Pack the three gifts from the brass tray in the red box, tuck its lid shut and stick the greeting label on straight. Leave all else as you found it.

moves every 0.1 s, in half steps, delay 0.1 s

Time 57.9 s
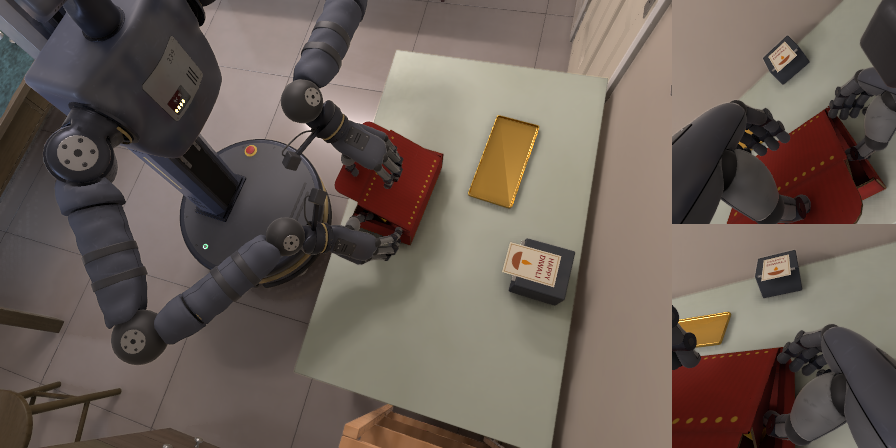C568 R487727331542567561578508438056t513515624i523586625m504586625r488588621l473587610e381689270 L484706349507600497409507540058t515491624i521418625m504418625r488417621l473416610e482661439

R499498503t502494500 L506470498501500502500t500499500
Ri498500500m500501500 Lt500499500
Rt501497500
Rt501497500i499501500 Lt499499500
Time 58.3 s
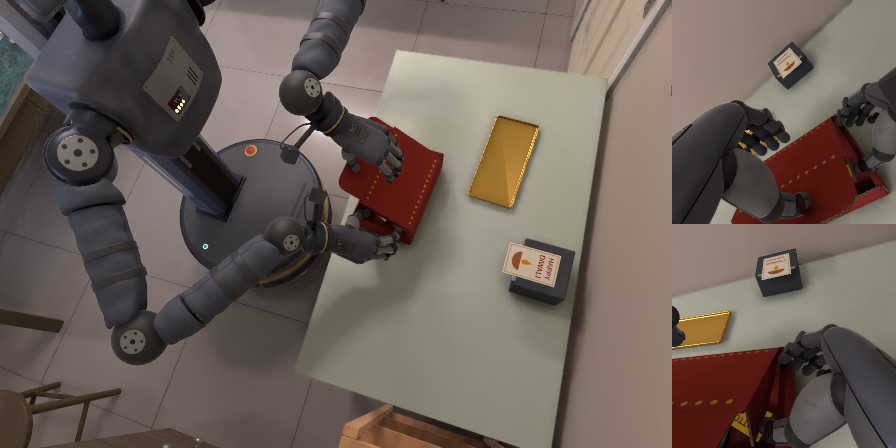C568 R486727331541567561578509438062t514510624i522586625m504587625r488588621l473587610e382689270 L485701349506600497409507540057t516489625i521418625m504418625r488417621l473416610e482659439

hold
R497498495
R493494485500502500500 Lt500500499
R488490482503506493500 L502494499t500500499
R484490486504514483500t502497500i500501500m500501500 L504480500499502503500
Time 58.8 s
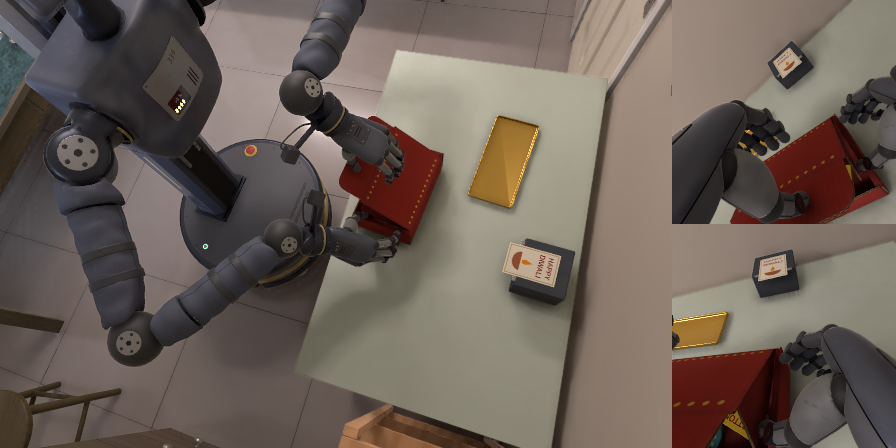C568 R485726329542567561577508437065t514508624i521587625m504587625r488588621l473587610e380688269 L485702349506600497409507540055t515488624i521418625m504418625r488417621l473416610e482659439

R482492490505520478500 L512470497
R483494496505522475500t501496501 L522466493501500502500
R486496497505520475500t500499500 L526468488
R490496499505518478500 L529468486e498480494
